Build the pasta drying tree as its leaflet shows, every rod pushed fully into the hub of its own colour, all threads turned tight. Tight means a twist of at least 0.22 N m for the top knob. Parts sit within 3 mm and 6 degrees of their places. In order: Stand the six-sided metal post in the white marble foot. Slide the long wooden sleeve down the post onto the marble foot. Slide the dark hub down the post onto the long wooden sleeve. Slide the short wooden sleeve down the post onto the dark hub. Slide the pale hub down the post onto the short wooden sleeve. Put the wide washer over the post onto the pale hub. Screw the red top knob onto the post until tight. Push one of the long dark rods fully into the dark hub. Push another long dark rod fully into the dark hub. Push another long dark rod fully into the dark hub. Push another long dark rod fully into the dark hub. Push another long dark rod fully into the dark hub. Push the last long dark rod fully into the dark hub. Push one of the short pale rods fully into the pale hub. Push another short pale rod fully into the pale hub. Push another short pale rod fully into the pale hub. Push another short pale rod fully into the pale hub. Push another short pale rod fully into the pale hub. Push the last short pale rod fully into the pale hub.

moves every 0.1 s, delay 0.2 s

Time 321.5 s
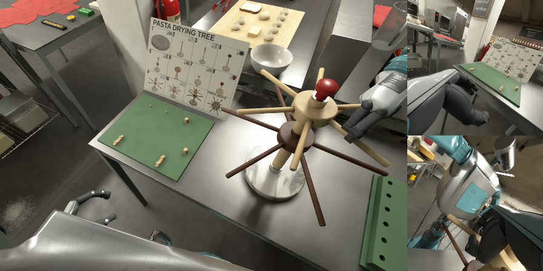C554 R570581306471591472421460453002t519533606i519557608m506545563e613550266 L432643292576550542549499413054t515488624i521419625m504419625e370562248

Rt499492501i499509500m500499505
Rt499495501m500500506
Rt499497500i499506500m500500506
Rt499500499i499502500m500500506
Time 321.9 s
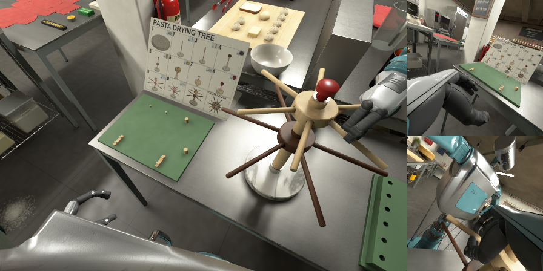C554 R570581306471591472421460453012t518527607i519565608m506544567e613550266 L432643292576550542549499413054t515488624i521419625m504419625e370562248

R502493502i499501500m500499505
R506480506
R502471507500501504500
R492468505499503511500m500500501
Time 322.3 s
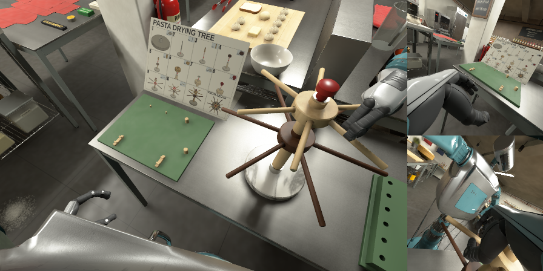C554 R572577307471591472421460453013t517527606i518567608m506543573e613548267 L432643292576550542549499413054t515488624i521419625m504419625e370562248

R485469502499505516500
R482470501499506517500
R481471500499506518500
R480472500499506519500
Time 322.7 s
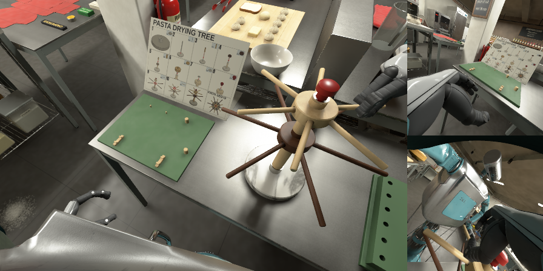C554 R566563309451583473428445458013t517527606i518567608m506543574e613548267 L432643292576550542549499413054t515488624i521419625m504419625e370562248

R481473500499506519500
R482474500499507518500
R483475501499508517500
R485476501499509517500
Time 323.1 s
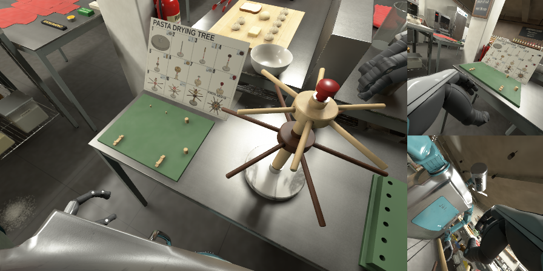C554 R556551309429567478442426465013t517527606i517567608m506543574e615551264 L432643292576550542549499413054t515488624i521419625m504419625e370562248

R487477501499510517500
R490479500499511517500
R492481500498511516500
R493482501498512515500
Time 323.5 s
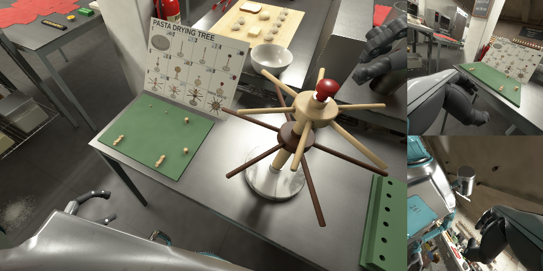C554 R550540310412547489457414473013t517527606i517567608m506543574e617556259 L432643292576550542549499413054t515488624i521419625m504419625e370562248

R495484501498513514500
R498486501497513514500
R501488501497513514500
R503490501496514513500
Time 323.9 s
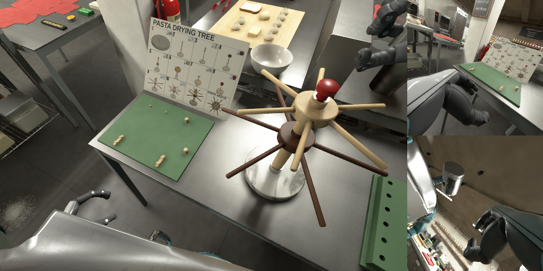C554 R548532311404527505473405483013t517527606i517567608m506543574e620561252 L432643292576550542549499413054t515488624i521419625m504419625e370562248

R504492500495515511500
R506494500495515511500
R509496500494515511500
R512498501493514510500
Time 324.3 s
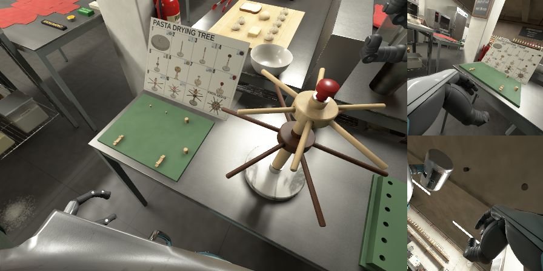C554 R550527312404511524487401494013t517527606i517567608m506543574e623566241 L432643292576550542549499413054t515488624i521419625m504419625e370562249

R514500500493514509500
R515502500492515509500
R517504500491515509500
R519506499491514508500
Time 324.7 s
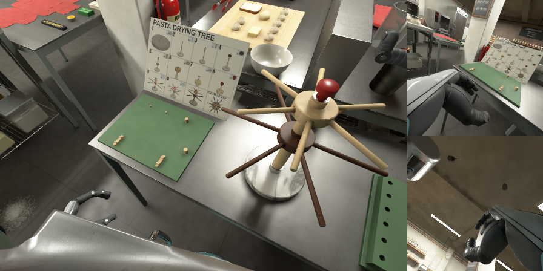C554 R556527313410502544501400507013t517527606i517567608m506543574e624571229 L432643292576550542549499413054t515488624i521419625m504419625e370562248

R521508499490513508500
R522510499489513508500
R523511498489513508500
R524513498489513508500
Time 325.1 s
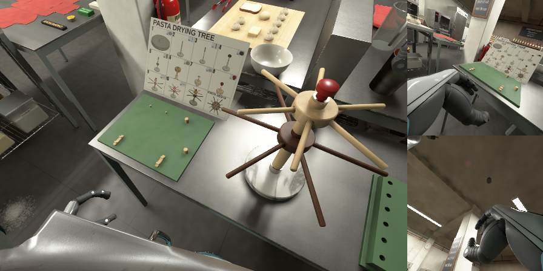C554 R565530313421500562516403521013t517527606i517567608m506543574e623576217 L432643292576550542549499413054t515488624i521419625m504419625e370562248

R525515497488512509500
R525516497488512509500
R526517496488512508500
R527519496487511508500
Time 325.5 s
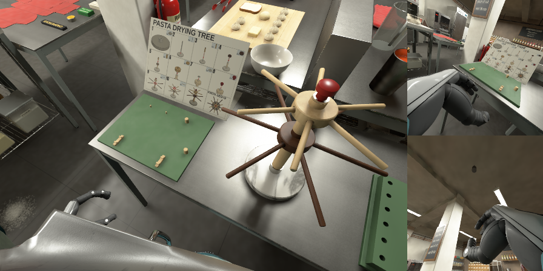C554 R576537312434503575533411533013t517527606i517567608m506543574e617582205 L432643292576550542549499413054t515488624i521419625m504419625e370562248

R528520495487511509500
R529521494487511509500
R529523492487510509500
R528524491487509509500
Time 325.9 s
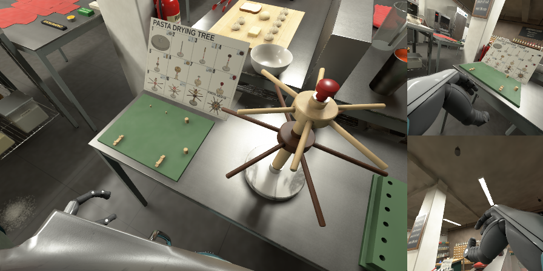C554 R589546310446511583549424542013t517527606i517567608m506543574e610587195 L432643292576550542549499413054t515488624i521419625m504419625e370562248

R528526490487509510500
R529527489486509510500
R529529487486509510500
R528530485487509511500
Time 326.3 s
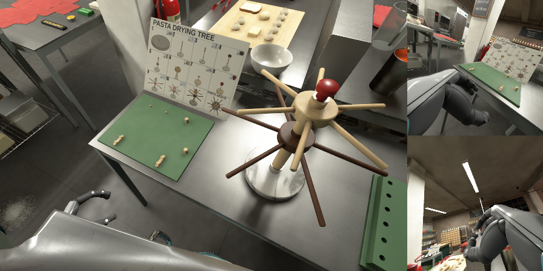C554 R602557306455521587565442548013t517527606i517567608m506543574e605587185 L432643292576550542549499413054t515488624i521419625m504419625e370562248

R527532482487508511500
R526535479487507511500
R524537475487507512500
R522538472487507511500
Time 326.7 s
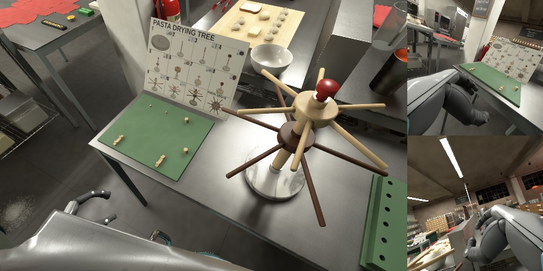C554 R614572298460531586579463549013t517527606i517567608m506543574e601583176 L432643292576550542549499413054t515488624i521419625m504419625e370562248

R518537468488506510500
R513537464489504510500
R507536461491503508500
R501534459492502506500
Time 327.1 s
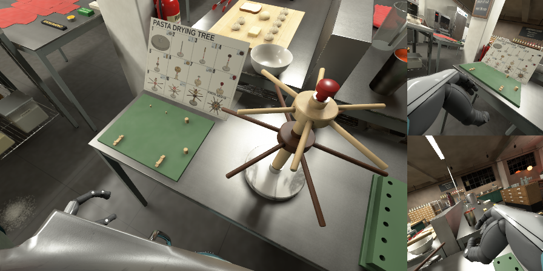C554 R622588284462540583587486547013t517527606i517567608m506543574e598573164 L432643292576550542549499413054t515488624i521419625m504419625e370562248

R498527465493501504500e497465482
R497516476496500502500e491484488
R497510485498500501500e484503492
R495507488498499501500e480511493
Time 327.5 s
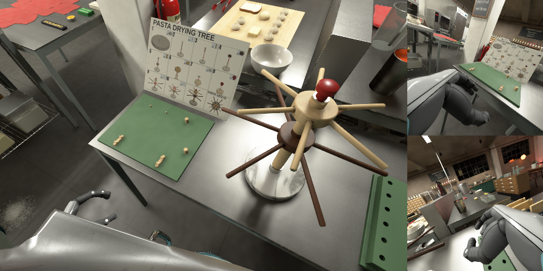C554 R622600270461545580589496546013t517527606i517567608m506543574e595560155 L432643292576550542549499413054t515488624i521419625m504419625e370562248

R495506488e476516494
R495506487499499500500e475516495
R496508487e476514496
R494509483498499500500e468518497
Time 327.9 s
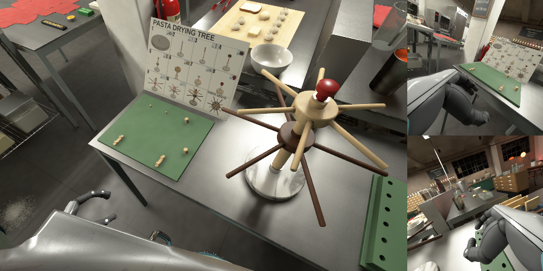C554 R620602264460546579588497547013t517527606i517567608m506543574e586565152 L432643292576550542549499413054t515488624i521419625m504419625e370562249

R489514472497498500500e450526499
R486516467497498500500e444526502
R487513472497498500500e455518504
R492509482e473510504
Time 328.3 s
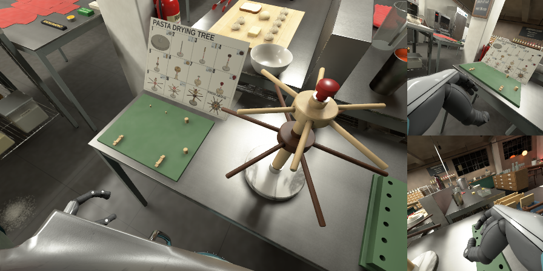C554 R615608253458549577588499548013t517527606i517567608m506543574e566575152 L432643292576550542549499413054t515488624i521419625m504419625e370562249

R497505492e489504502
Re498501501
hold
hold
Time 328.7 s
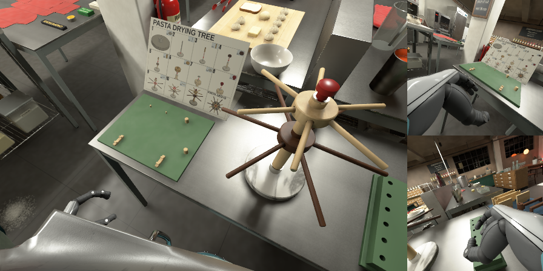C554 R613611248458550575587499549013t517527606i517567608m506543574e559578153 L432643292576550542549499413054t515488624i521419625m504419625e370562248

hold
hold
hold
hold
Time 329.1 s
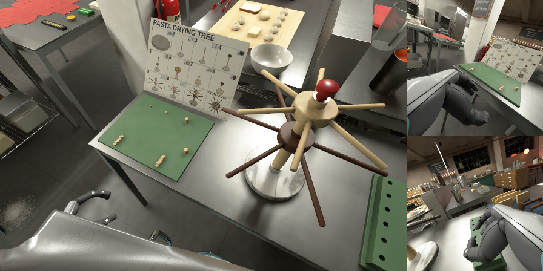C554 R613611248457550575587500549013t517527606i517567608m506543574e559578153 L432643292576550542549499413054t515488624i521419625m504419625e370562248

hold
hold
hold
hold
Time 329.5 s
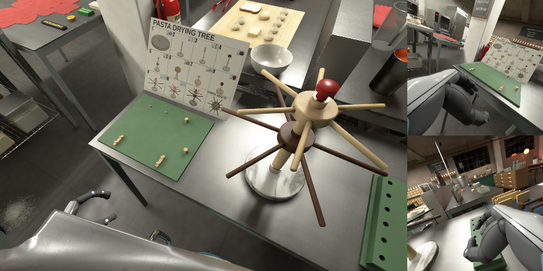C554 R613611248457550575587500549013t517527606i517567608m506543574e559578153 L432643292576550542549499413054t515488624i521419625m504419625e370562248

done
